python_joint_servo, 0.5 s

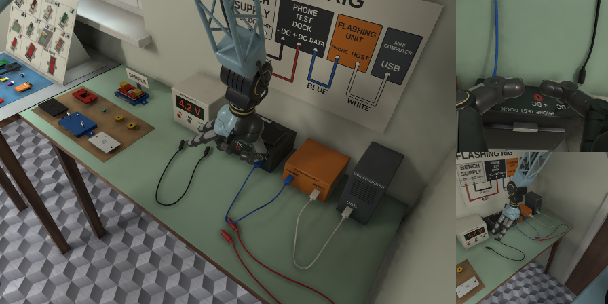R joints 21 49 20 106 -18 23 -102, 718 -35 57, 8 12 -99, -34 94 9, 19, tips 0 -22 158, 30 124 157, 0 20 160, -30 123 158. Torso joints 580. Camera 248 -457 676, 52 50 -69, 71 -70 3
arm.servo_j([0.372, 0.863, 0.341, 1.858, -0.318, 0.401, -1.777])
arm.gripper.move(0.019)
arm.move_thumb(0.000, -0.022, 0.158)
arm.move_index(0.030, 0.124, 0.157)
arm.move_middle(0.000, 0.020, 0.160)
arm.move_ring(-0.030, 0.123, 0.158)
torso.move(0.580)

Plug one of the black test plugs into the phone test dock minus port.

arm.servo_j([0.321, 0.896, 0.430, 1.897, -0.374, 0.373, -1.847])
arm.gripper.move(0.022)
arm.move_thumb(0.000, -0.024, 0.158)
arm.move_index(0.030, 0.124, 0.156)
arm.move_middle(0.000, 0.022, 0.160)
arm.move_ring(-0.030, 0.125, 0.157)
